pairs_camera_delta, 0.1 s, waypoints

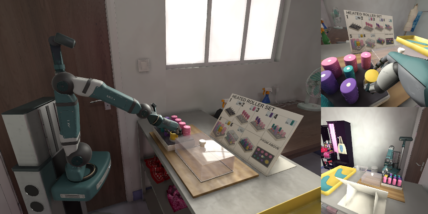R 76 144 983, 24 60 76, 92 10 -38, 33, tips 15 14 124, 15 80 126, 6 43 71. Base. Camera 550, -2 -95 -32

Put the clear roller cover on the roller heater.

position x=+0 y=+0 z=+0 rotation rx=-0.1 ry=+0.2 rz=+0.0 grip=+1 thumb thumb_x=+0 thumb_y=+0 thumb_z=+0 index index_x=+0 index_y=+0 index_z=+0 middle middle_x=+0 middle_y=+0 middle_z=+2 | base forward=+0 left=+0 turn_left=+0.0
